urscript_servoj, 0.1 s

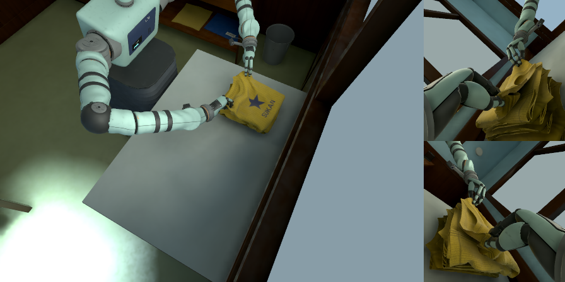R joints 103 72 -101 102 -142 -18 -118, 597 -91 115, 25 52 -82, 36 74 57, 0, tips 12 33 105, 18 45 106, 3 45 107. L joints 80 73 -74 105 8 11 69, 596 100 114, 32 -57 -76, -37 66 -65, 0, tips 13 -32 105, 19 -44 106, 3 -42 107. Torso joints 127. Base. Camera 791 -589 912, -20 38 -91, 88 48 1
servoj([1.7986, 1.2484, -1.7598, 1.7869, -2.4755, -0.3059, -2.0653]) # right
rq_move(255) # right
set_thumb([0.012, 0.033, 0.105]) # right
set_index([0.018, 0.045, 0.106]) # right
set_middle([0.003, 0.045, 0.107]) # right
servoj([1.4044, 1.2743, -1.2985, 1.8369, 0.1457, 0.1910, 1.2044]) # left
rq_move(255) # left
set_thumb([0.013, -0.032, 0.105]) # left
set_index([0.019, -0.044, 0.106]) # left
set_middle([0.003, -0.042, 0.107]) # left
set_torso([0.127])
set_base([0.000, 0.000, 0.0000])

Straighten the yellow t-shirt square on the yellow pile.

servoj([1.7965, 1.2472, -1.7615, 1.7825, -2.4743, -0.3142, -2.0622]) # right
set_thumb([0.020, 0.077, 0.074]) # right
set_index([0.014, 0.013, 0.086]) # right
set_middle([0.005, 0.027, 0.096]) # right
servoj([1.4041, 1.2736, -1.2986, 1.8362, 0.1450, 0.1916, 1.2035]) # left
rq_move(253) # left
set_thumb([0.020, -0.076, 0.074]) # left
set_index([0.013, -0.011, 0.085]) # left
set_middle([0.005, -0.025, 0.095]) # left
